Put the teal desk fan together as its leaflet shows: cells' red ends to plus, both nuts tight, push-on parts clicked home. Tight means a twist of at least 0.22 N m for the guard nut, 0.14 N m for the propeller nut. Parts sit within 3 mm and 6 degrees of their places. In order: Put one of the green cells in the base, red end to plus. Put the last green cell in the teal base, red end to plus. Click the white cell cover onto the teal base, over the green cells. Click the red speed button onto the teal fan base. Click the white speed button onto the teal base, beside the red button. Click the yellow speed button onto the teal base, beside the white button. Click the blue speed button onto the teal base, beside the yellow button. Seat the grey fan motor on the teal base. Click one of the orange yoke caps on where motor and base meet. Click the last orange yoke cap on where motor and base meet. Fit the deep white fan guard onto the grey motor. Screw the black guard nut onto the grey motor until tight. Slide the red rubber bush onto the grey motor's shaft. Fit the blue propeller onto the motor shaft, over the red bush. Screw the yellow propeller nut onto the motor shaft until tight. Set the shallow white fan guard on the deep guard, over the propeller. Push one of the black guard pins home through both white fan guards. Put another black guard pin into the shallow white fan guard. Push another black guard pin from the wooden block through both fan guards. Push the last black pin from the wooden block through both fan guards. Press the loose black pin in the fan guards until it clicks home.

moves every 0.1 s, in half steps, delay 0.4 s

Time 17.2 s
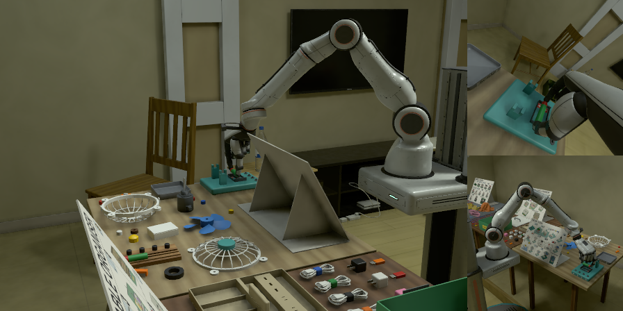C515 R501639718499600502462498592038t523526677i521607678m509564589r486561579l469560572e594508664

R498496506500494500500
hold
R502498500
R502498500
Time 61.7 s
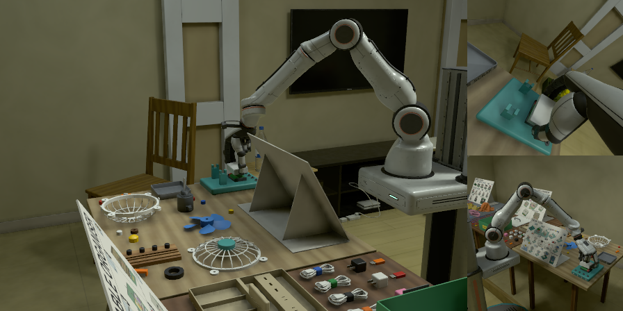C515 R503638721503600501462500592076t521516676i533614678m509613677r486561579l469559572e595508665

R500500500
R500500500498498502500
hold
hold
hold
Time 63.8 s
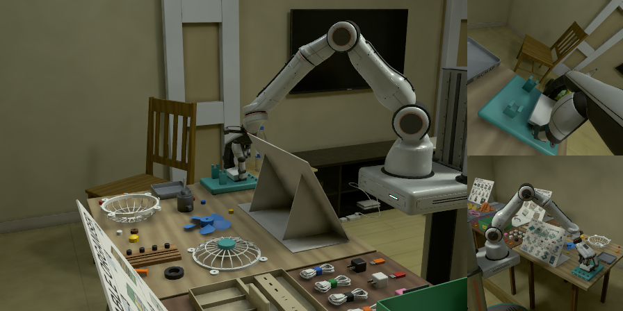C515 R502644721500600500459500591076t521517676i533614678m509613677r486561579l469559572e593510667

R504514500
R504514500
R504514500
R504512498
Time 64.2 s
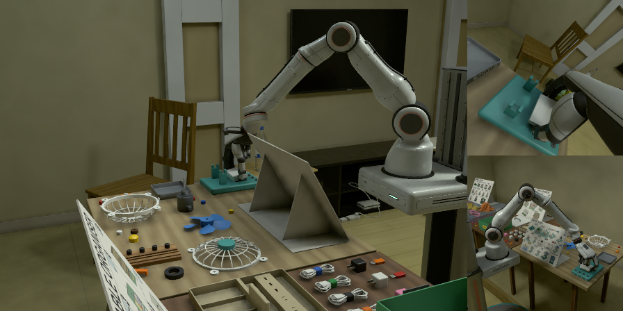C515 R502645721500600499459500591075t521517676i533614678m509613677r486561579l469559572e592510667

hold
hold
R504506498
R504500498
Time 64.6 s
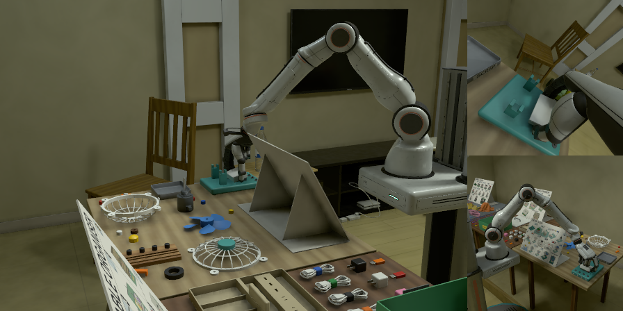C515 R502646721500600499459501591075t521517676i533614678m509613677r486561579l469559572e592511667

R504496498
R504492500
R504492500
hold
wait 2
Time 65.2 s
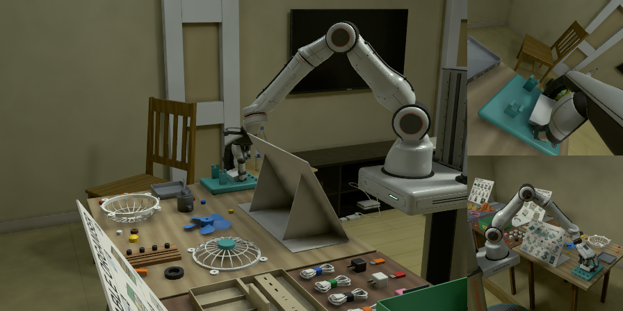C515 R502645721500600499459501591075t521517676i533614678m509614677r486561579l469559572e592510667

R502498498
R502500498
R502502498
R502502500t500518498i499491499m500491498
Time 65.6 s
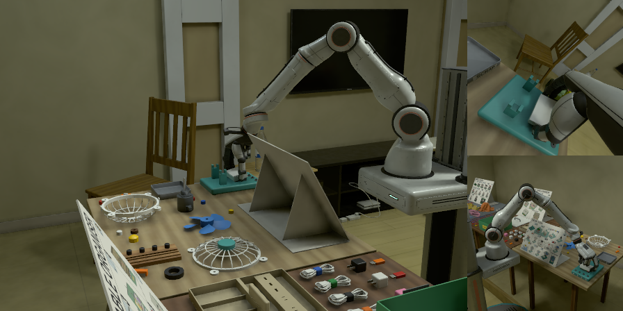C515 R502645721500600500459500591075t521517676i533614678m509614677r486561579l469559572e593510667

Rt500506500i500497500m500497500
Rt500499500i500501500m500501500
Rt500499500i500502500m500501500
Rt500499500i500502500m500502500
R502500498t500498500i500502500m500502500
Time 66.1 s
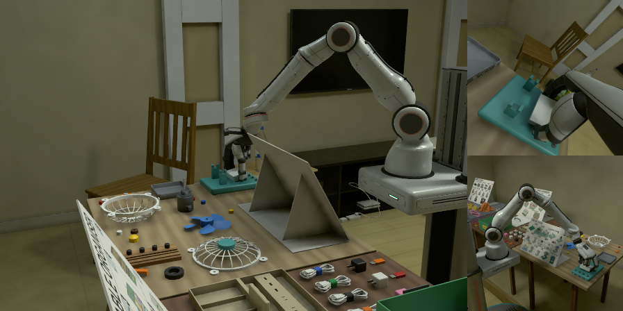C515 R502645721500600500459500591077t521516676i533614678m509614677r486561579l469559572e593510667

Rt500495500i500505500m500506500r500499502l500499502
Rt500494500i500506500m500507500r500500505
Rt500497500i500505500r500499506l501497507
Rr500495507l501498504
Rr500496506l501497505
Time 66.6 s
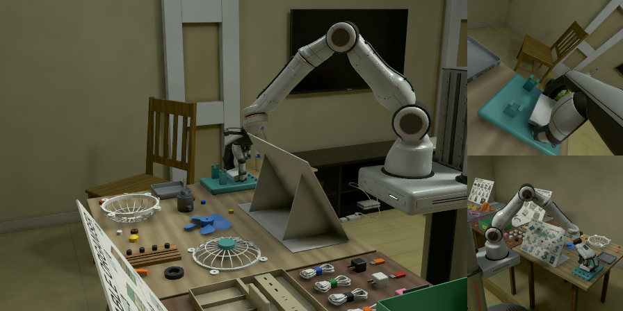C515 R502646721500600500459500591081t521514676i533616678m509616677r486561579l469559572e592510667

R502494500r500498506l501498504
R502490500t501500500r500501505
R502486498r500500503l501500503
R502486498r500500502
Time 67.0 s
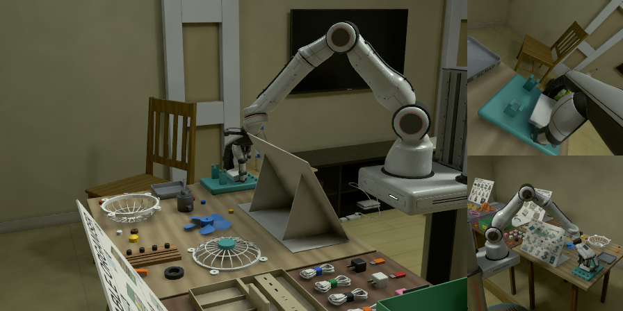C515 R502646721500600500459500591092t521510676i533622678m509623677r486557587l469556578e592510667

Rl500501502
hold
hold
hold
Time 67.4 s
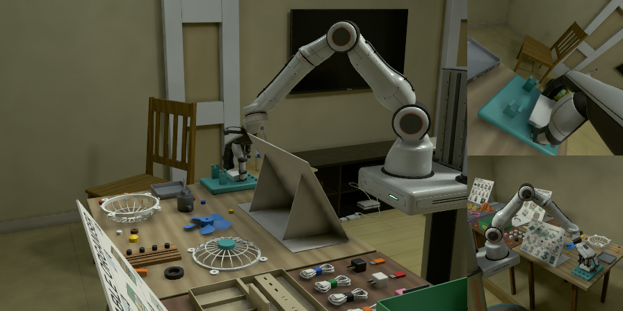C515 R502644721500600500459500591092t521510676i533622678m509623677r486557593l470554582e593510667

hold
R500496498502500496500
R498496498505500490500
R498494498507500488500
R498494498507500486500
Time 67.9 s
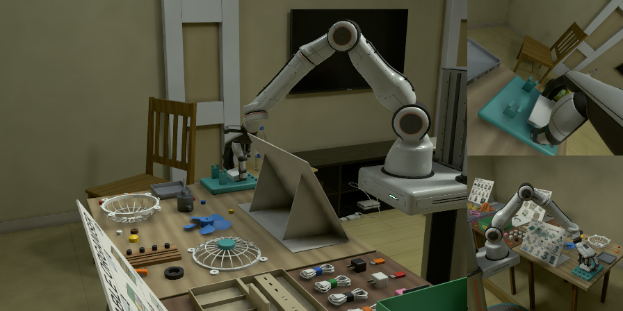C515 R502643721500600500459500591092t521510676i533622678m509623677r486557594l470555584e593509667

R498494496507500486500
R498496496507500486500
R498494496507500486500
R498494496507500486500
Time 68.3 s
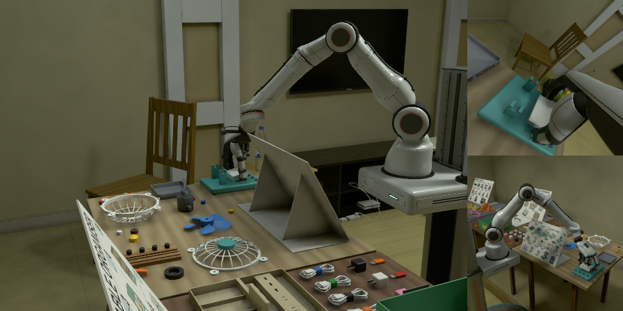C515 R502643721505600503459500591092t521510676i533622678m509623677r486557594l470555584e592511666

R498496496507500488500
R500496498505500490500
R500496498502500494500
R502498498
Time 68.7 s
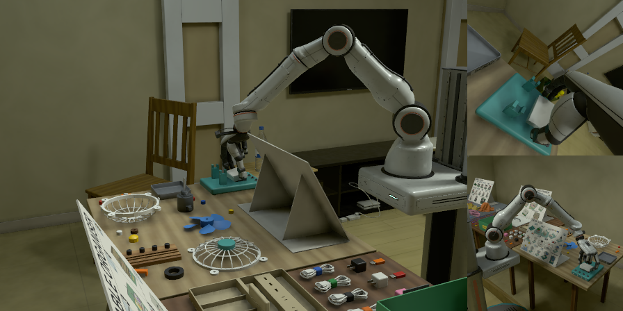C515 R502642720516598508459499591092t521510676i533622678m509623677r486557594l470555584e588513665

R502498498500500500500
Rt500504500i500497500m500497500
Rt500507500i500495500m500495500
Ri500495500
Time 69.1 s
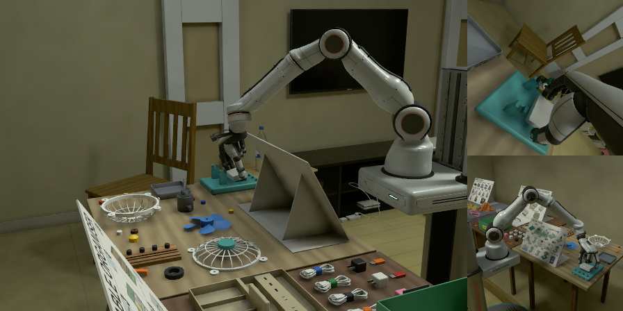C515 R501641720523597511459499591092t521510676i533622678m509623677r486557594l470555584e586515664

Rt500506500i500495500m500495500
Rt500505500i500495500m500495500
Rt500500501i501500500
Rt500503500i500498500m500499500
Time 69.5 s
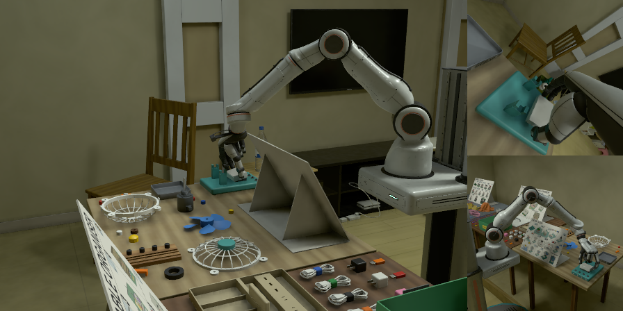C515 R501641720523597511459499591083t522514676i533619678m509619677r486557594l470555584e585516664

Rt500511500i500495500m500496500r500501497l500501497
Rt501519498i499491500m499493499r500500496l501501496
Rt501519498m499492499r500500496
Rt501520498i499489499m500490498r500500496l501501496
Rr500500496
Rr500500496l501501497
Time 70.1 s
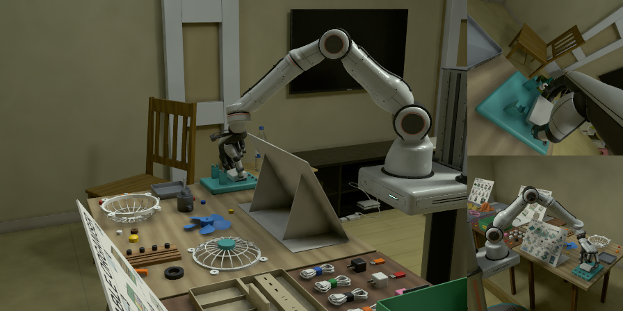C515 R501641720523597511459499591078t522517677i534616678m509616678r486557593l470555584e585516664

Rr500501496l500501497
hold
R502496500r499501496l500501497
R502492500
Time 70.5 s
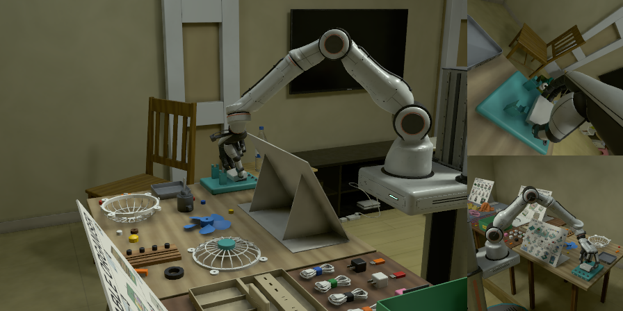C515 R501641720523597511459499591076t522519677i534616678m509616678r486557588l470557578e586516664

R502486500r499501497l500501497
R502480500
R506480502500500502500r500502498l500501499
R522484508495500510500
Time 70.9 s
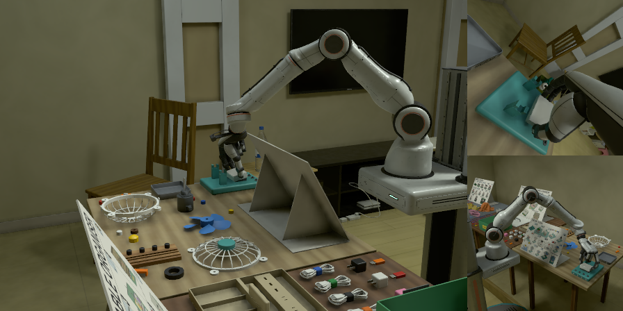C515 R501641720523597511459499591076t522519677i534615678m509616678r486558583l470558575e586516664

R537488515493500520500
R547488519490502525500
R547490519488502525500
R541492517490500521500
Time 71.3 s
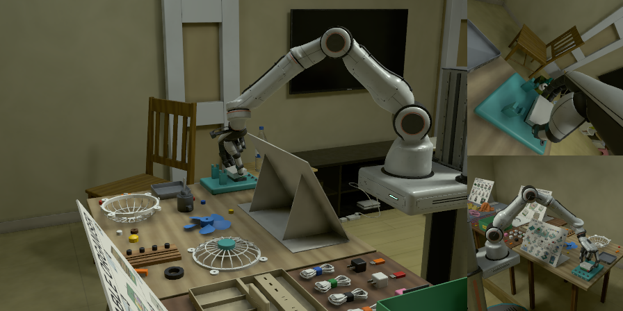C515 R501638720522597511459499591076t521519677i534615678m509616678r486559580l469559572e587514663

R529494510493500516500
R518496503
hold
hold
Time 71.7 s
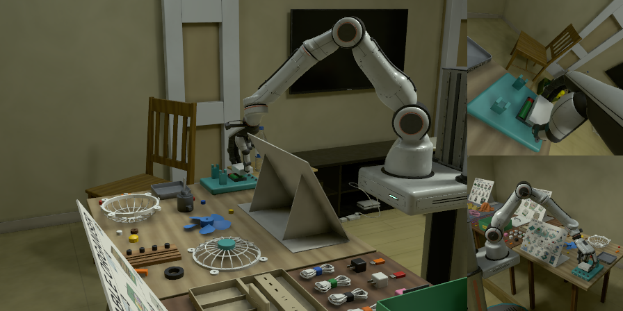C515 R510636724504600503460499591076t521519677i534615678m509616678r486560580l469560572e601504666

hold
hold
hold
hold
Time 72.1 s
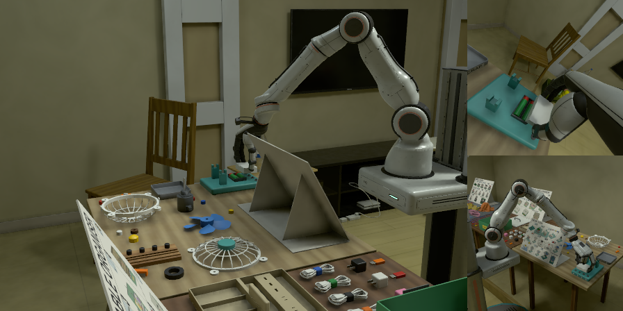C515 R512636725499600501460499591076t521519677i534615678m509616678r486560580l469560572e603503666

R490500495502500498500t502529495i499485498m499486497r500501500
R477500490502502496500t503536494i498482498m499483497
R463500483504502494500t503537493i498481498m499482497
R457502481504500494500
R467506484504500494500r499501499
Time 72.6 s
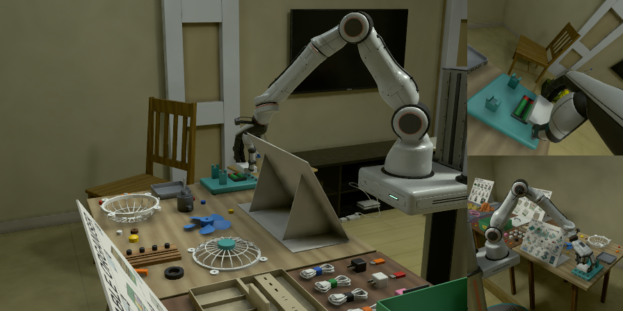C515 R512636725500600501460499592076t521519677i534615678m509616678r486560580l469560572e603503666

R481510491
R494506496
hold
hold
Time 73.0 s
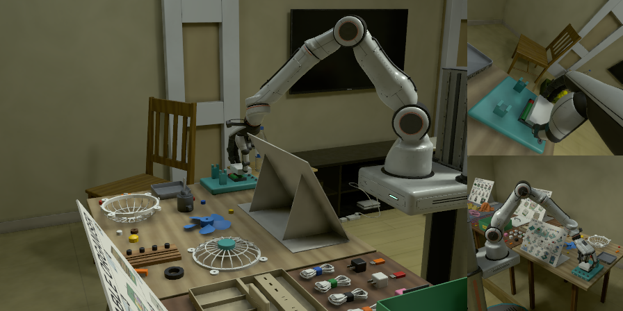C515 R504637722504600504460498592075t522519677i533615678m509615678r486561580l469560572e595507665

hold
hold
hold
hold
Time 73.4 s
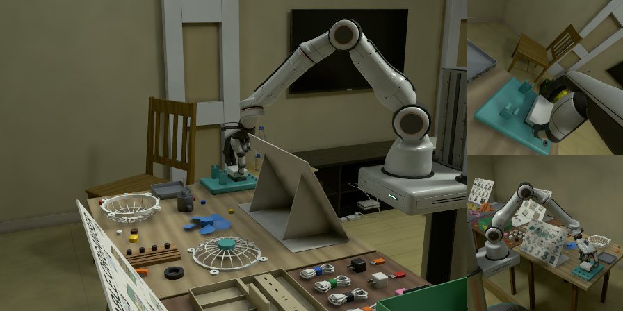C515 R503638721505600505461498592075t522519677i533615678m509615678r485561579l469560572e594508665

R500502500500500498500
R500508500498500496500
R500512500
R502514500500498498500
R502510500
R504512498
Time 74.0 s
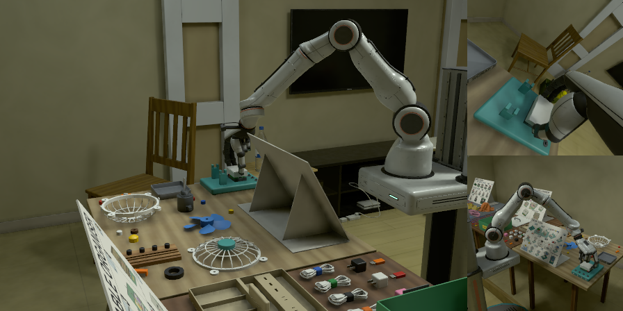C515 R503639721506600504461498592075t522519677i533615678m509615678r485561579l469560572e594509665

hold
hold
R504504498
R504498498
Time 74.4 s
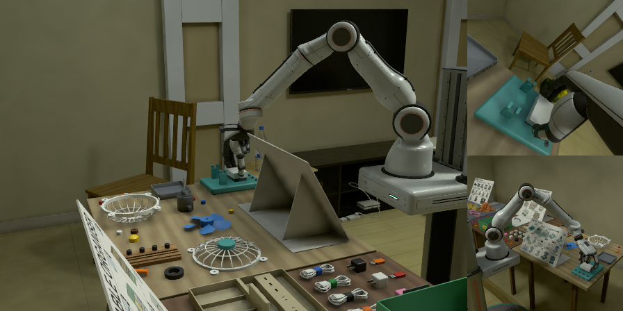C515 R502640721507600504460500592075t522519677i533615678m509615678r485561579l469560572e592510666

R502496496502502502500
R502494496
R500498496
R500502496
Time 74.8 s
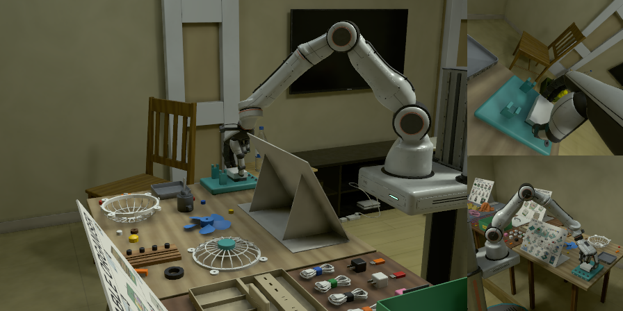C515 R502640721507600503460500592075t522520677i533615678m509615678r485561579l469560572e592510666

R502506496
R502506498
R502506498
hold
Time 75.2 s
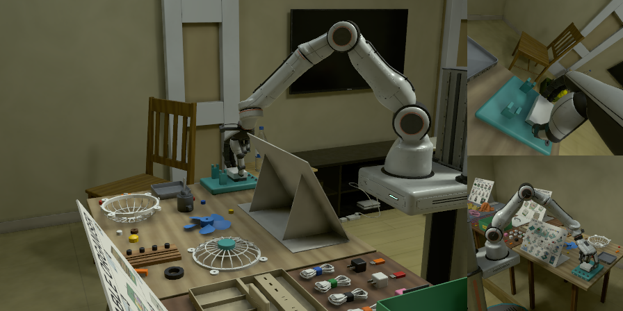C515 R502640720507600504461499592075t522519677i533615678m509615678r485561579l469560572e593510665

hold
R504502498
R504498498t502536493i499480498m500482496
R504494500
R502492500
R502492500
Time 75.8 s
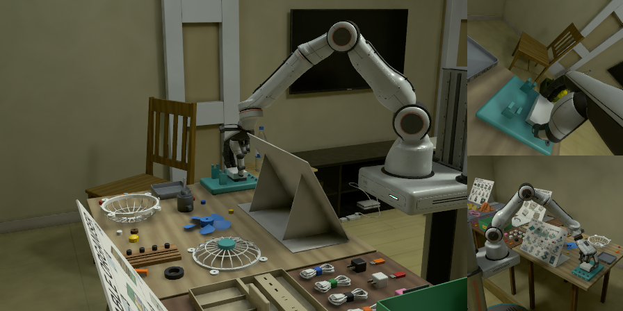C515 R502640720506600504461499592075t522520677i533615678m509615678r485561579l469560572e592510665

hold
hold
hold
hold
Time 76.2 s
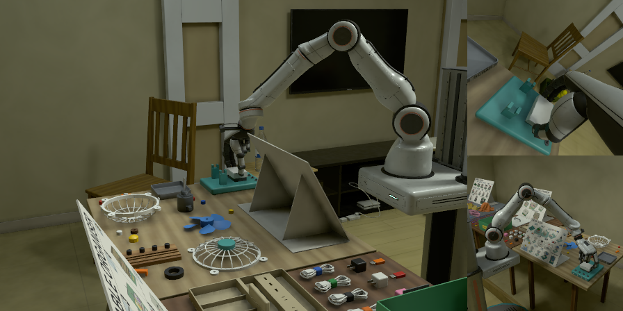C515 R502639720507600504461499592075t521519677i533615678m509615678r485561579l469560572e593509665

R504500500
R506504500500500502500
R506506500
R504504500
R502504500
hold
R502500498
